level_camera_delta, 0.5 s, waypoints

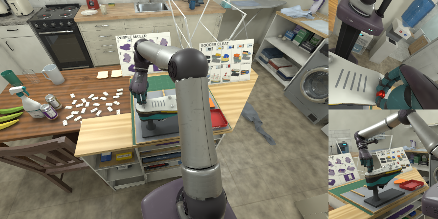R -99 524 513, -1 100 0, -20 0 -98, 9, tips 15 33 124, 24 56 125, 6 59 125, -10 43 56, -22 42 51. Base. Camera 754, 0 76 65, 100 0 0

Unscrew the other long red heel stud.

R500500501499483500491t499507498i499497499m500495498r500500500l501499501 B500500500
